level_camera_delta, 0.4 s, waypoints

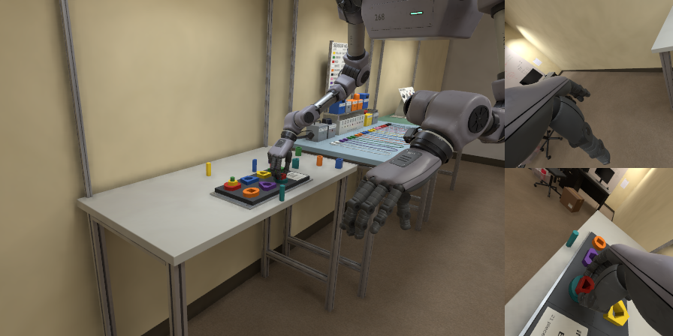R 125 436 1286, 2 100 -1, -65 1 -76, 29, tips 15 25 124, 23 70 125, 5 69 125, -12 43 56, -28 40 51. L 218 266 530, -9 99 -9, 94 11 32, 96, tips 15 12 123, 26 -105 124, 5 -106 125, -16 -106 122, -40 -102 103. Base. Camera 1340, 1 31 95, 100 -2 0

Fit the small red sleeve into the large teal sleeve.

R500499500500500501499t500499500i500501500m500501500r500499500l500499500 L500500500500499500500 B501500500
